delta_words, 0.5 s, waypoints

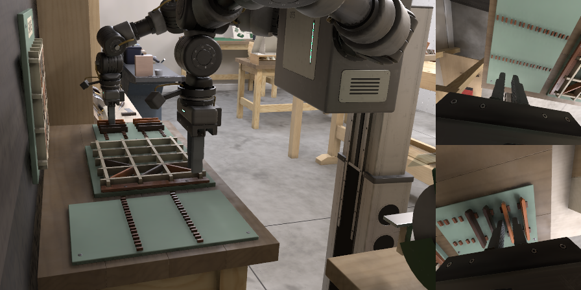R -354 419 1536, 0 100 0, -32 0 95, 18. L -33 302 825, 0 100 0, -33 0 95, 15. Camera 437, 1 30 95, 100 -4 0

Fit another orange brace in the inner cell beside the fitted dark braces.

R right 0 close 15 L right 0
